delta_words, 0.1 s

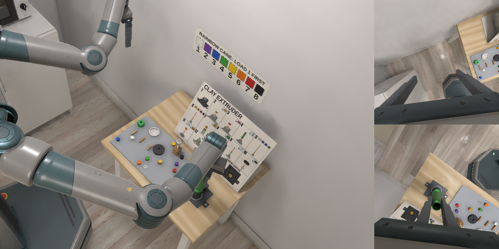R 230 1271 645, 0 100 0, -94 0 35, 27. L -152 1123 1270, 0 100 0, 52 0 -85, 128. Base. Camera 1434, 11 81 58, 99 -13 0

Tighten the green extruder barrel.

R up 1 cw 38 close 6 L right 0 tipaway 0
